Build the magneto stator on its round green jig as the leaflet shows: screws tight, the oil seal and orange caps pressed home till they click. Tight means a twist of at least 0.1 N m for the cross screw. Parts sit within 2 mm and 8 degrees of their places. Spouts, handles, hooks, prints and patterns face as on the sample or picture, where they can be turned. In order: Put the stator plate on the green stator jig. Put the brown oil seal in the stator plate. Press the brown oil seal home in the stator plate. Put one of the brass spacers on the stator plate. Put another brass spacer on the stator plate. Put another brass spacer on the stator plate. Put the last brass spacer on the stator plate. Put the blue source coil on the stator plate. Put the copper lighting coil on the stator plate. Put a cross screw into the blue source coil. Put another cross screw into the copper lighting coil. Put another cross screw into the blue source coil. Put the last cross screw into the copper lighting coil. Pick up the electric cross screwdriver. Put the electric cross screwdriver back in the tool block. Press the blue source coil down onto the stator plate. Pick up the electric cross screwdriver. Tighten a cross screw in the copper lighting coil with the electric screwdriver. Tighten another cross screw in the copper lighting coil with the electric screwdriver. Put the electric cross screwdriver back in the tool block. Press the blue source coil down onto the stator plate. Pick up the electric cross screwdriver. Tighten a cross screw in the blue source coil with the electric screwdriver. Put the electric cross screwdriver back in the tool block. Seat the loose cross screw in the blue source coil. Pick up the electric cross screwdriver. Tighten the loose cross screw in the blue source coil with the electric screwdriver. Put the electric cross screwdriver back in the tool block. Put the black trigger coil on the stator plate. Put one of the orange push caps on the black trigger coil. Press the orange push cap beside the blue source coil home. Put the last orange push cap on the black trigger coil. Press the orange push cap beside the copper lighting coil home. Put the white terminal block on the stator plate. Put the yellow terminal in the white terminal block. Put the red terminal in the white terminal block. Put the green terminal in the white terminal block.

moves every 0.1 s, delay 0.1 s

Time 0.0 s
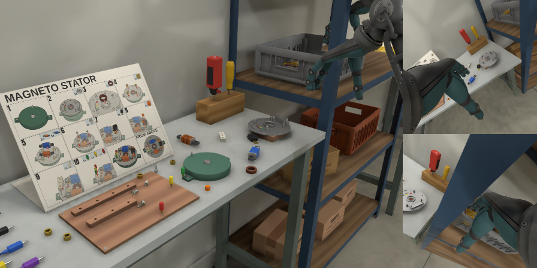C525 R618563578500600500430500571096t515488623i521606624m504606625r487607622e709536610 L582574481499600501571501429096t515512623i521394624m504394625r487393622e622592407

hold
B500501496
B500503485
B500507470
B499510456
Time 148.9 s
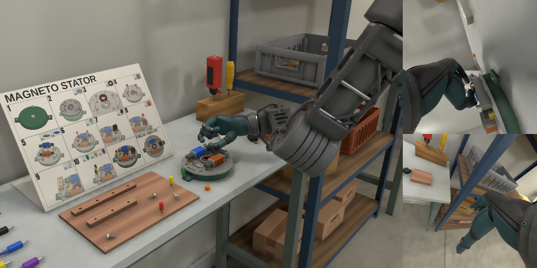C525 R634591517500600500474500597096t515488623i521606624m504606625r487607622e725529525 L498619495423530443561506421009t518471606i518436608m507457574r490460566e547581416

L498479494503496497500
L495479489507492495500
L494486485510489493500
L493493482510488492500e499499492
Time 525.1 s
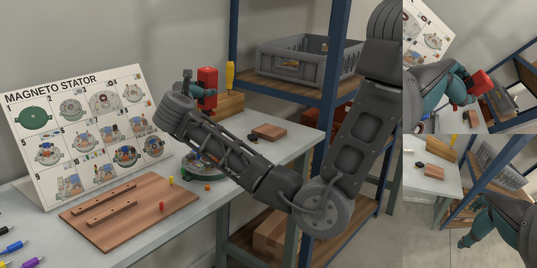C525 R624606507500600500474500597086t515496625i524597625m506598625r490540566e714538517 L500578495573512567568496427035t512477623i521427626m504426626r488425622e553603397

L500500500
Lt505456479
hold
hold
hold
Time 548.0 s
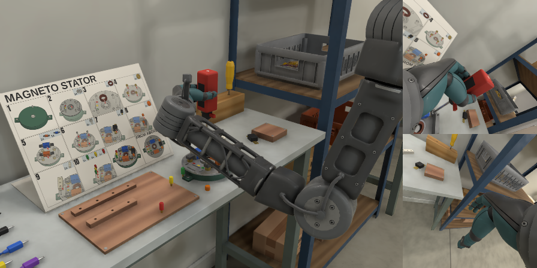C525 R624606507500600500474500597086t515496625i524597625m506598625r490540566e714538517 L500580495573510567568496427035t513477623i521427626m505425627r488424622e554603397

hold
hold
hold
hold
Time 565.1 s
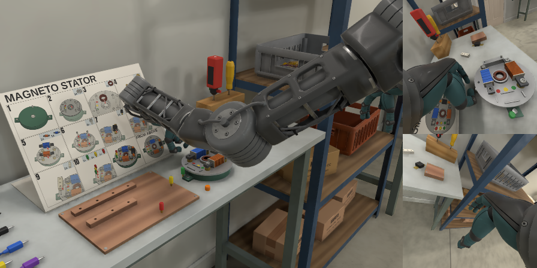C525 R624606507500600500474500597086t515496625i524597625m506598625r490540566e714538517 L484624496520598489447501415007t518469606i518437608m506457574r490460566e515576415

L501511499
L501513499
L501513500
L501512500
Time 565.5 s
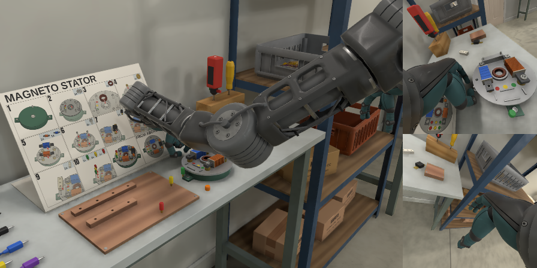C525 R624606507500600500474500597086t515496625i524597625m506598625r490540566e714538517 L484629496520597489447501415007t518469606i518437608m506457574r490460566e516577415

L501509499
L502507498
L503504498
L503502498
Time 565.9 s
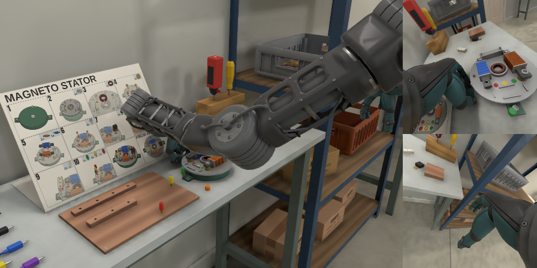C525 R624606507500600500474500597086t515496625i524597625m506598625r490540566e714538517 L485633496520597489447501415007t518469606i518437608m506457574r490460566e517578415

L502500499
L502500499
hold
hold
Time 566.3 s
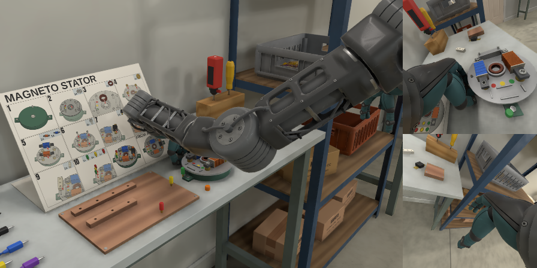C525 R624606507500600500474500597086t515496625i524597625m506598625r490540566e714538517 L486633495519598489447501415007t518469606i518437608m506457574r490460566e517578414

hold
Lt499495500i500505500
L499499500
Lt500496500
Li500505500
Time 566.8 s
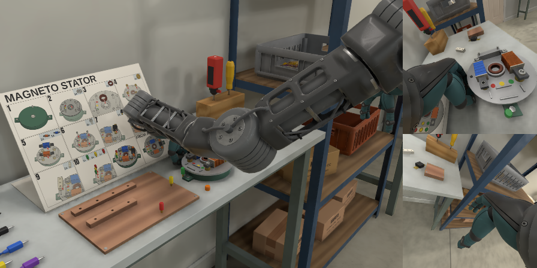C525 R624606507500600500474500597086t515496625i524597625m506598625r490540566e714538517 L486633495520597489447501415001t517465606i518441608m506457574r490460566e517578414

Li500505500
Lt500499500i501505500
Lt500500501
Lt500500499i500502498m500500499r500500499
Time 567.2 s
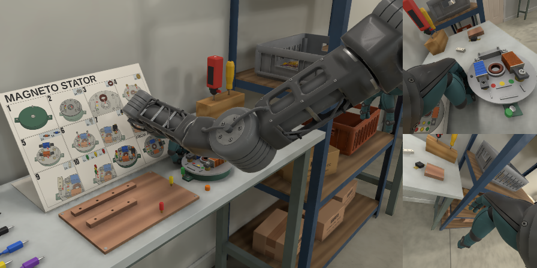C525 R624606507500600500474500597086t515496625i524597625m506598625r490540566e714538517 L485632495520597489447501415000t518464606i519445608m506457574r490460566e517578414

Lm500500498r500500497
Lt500499499i500502499m500500497
Lr500500497
Lm500500498
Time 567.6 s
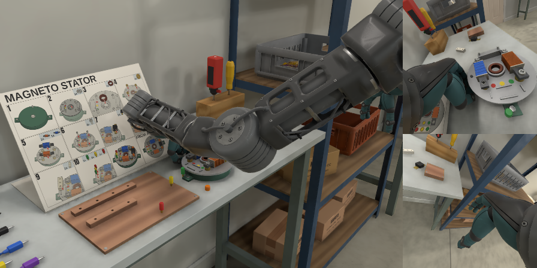C525 R624606507500600500474500597086t515496625i524597625m506598625r490540566e714538517 L485633495520597489447501415000t518463605i519447607m506457572r490460564e517578414

Lt500499500i500501500m500499498r500499498
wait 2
Lt500499500i500501500
hold
L499500501t500498500
L497500501i500502499
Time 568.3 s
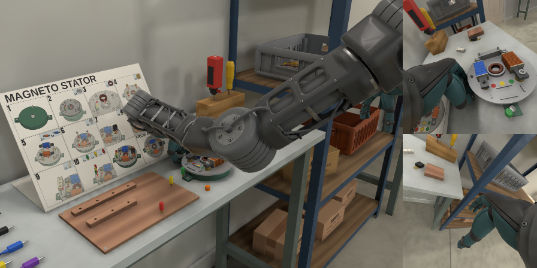C525 R624606507500600500474500597086t515496625i524597625m506598625r490540566e714538517 L485632495520597489447501415000t517463606i519448608m506456569r490459561e517578414

L497500502
L497500502
L497500502
L497500502
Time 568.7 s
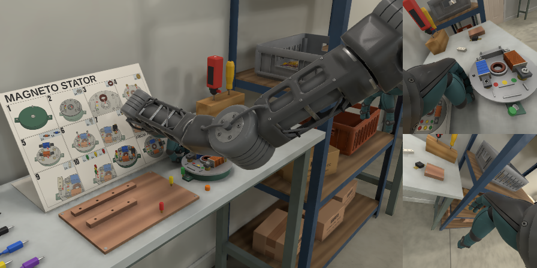C525 R624606507500600500474500597086t515496625i524597625m506598625r490540566e714538517 L484633496520597489447501415000t517462606i519449607m506456569r490459561e517577416

hold
hold
hold
L500500499502498499500
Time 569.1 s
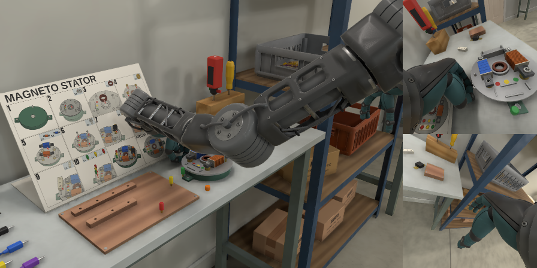C525 R624606507500600500474500597086t515496625i524597625m506598625r490540566e714538517 L484632496520597489447501415000t517462606i519449607m506456569r490459561e516577417

L500500498504496498500t500501500i500498500m500500501r500501501
Lt500506501i499492501m500501503r500501503
L501501498t500509501i498488501m500501504r500501504
Lt500508501i498489500r500500504
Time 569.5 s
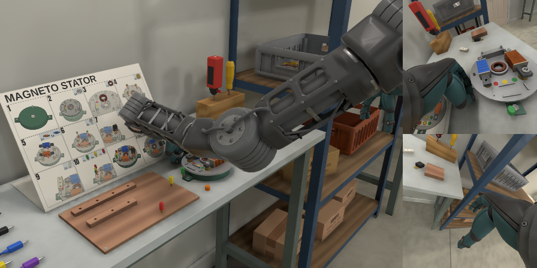C525 R624606507500600500474500597086t515496625i524597625m506598625r490540566e714538517 L484633496522597493450505413002t517467607i518441608m506457572r490460564e517578414

L500501500t500504500i499494500m500500502r500500502
hold
L501501499
L502500499
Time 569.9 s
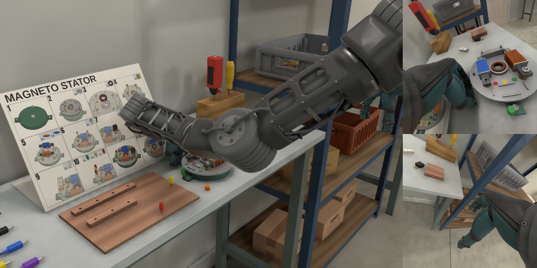C525 R624606507500600500474500597086t515496625i524597625m506598625r490540566e714538517 L484633496522597493450505413009t517471607i518435608m506457574r490460566e517578414

L503501498
L503501498
L503500498
L503500499
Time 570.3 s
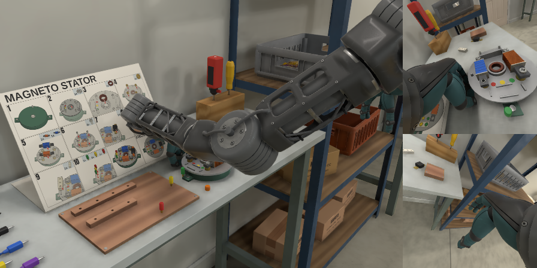C525 R624606507500600500474500597086t515496625i524597625m506598625r490540566e714538517 L485633495522597493450505413009t517470606i517435608m506457574r490460566e518579412

L502500499
L501501499
hold
hold
L501501500
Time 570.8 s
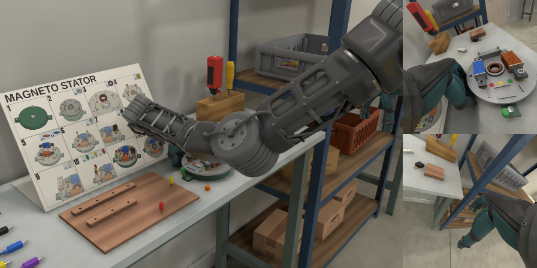C525 R624606507500600500474500597086t515496625i524597625m506598625r490540566e714538517 L486633495521597493450505413009t517471606i517435608m506457574r490460566e518579412

hold
Lt500501500
hold
L500501500
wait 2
Lt500496501i501505500
hold
Li501505500
L501501500t500497500i501505500
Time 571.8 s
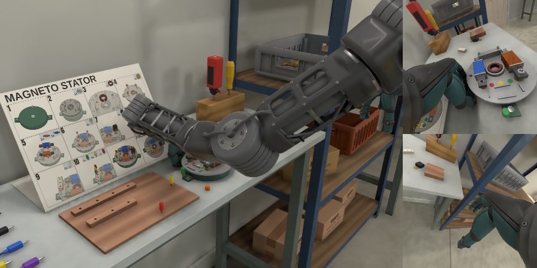C525 R624606507500600500474500597086t515496625i524597625m506598625r490540566e714538517 L485633495521597493450505413004t518468606i518440608m506457574r490460566e518579412

Li500505500
Lt500498500i500505500
Lt500498500i500505500
Lt500500499i500502499
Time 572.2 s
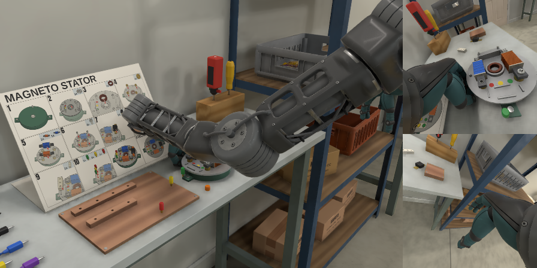C525 R624606507500600500474500597086t515496625i524597625m506598625r490540566e714538517 L486633495521597493450505413000t518466607i519445609m506457574r490460566e518579412

Lm500500498r500500498
L501501499t500499499m500500497r500500497
Lt500497500i500503499m500500497r500500497
Lm500500497r500500497
hold
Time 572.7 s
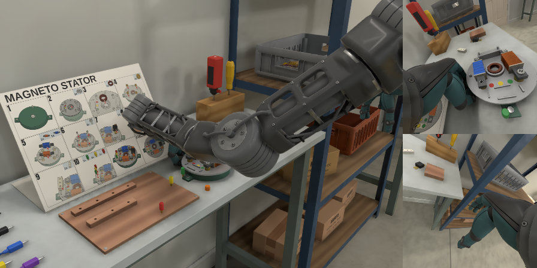C525 R624606507500600500474500597086t515496625i524597625m506598625r490540566e714538517 L486633495522597493450505413000t517465606i519445608m507457570r490460563e518579412

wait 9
L500501500
L499501500
L498501501
L498501501
